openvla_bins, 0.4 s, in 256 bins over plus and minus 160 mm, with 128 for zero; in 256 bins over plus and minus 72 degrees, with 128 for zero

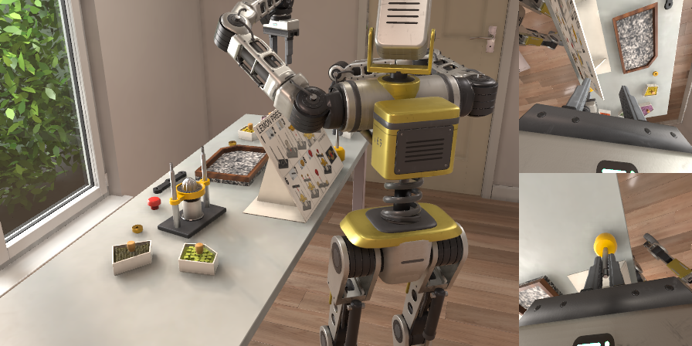R 270 -144 1940, 3 92 40, 90 15 -42, 12. L 67 -352 1731, 3 91 40, -67 -28 69, 53. Base. Camera 1633, -3 -92 -40

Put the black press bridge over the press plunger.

141 83 102 128 128 128 1 89 164 135 128 123 126 138 128 128 128
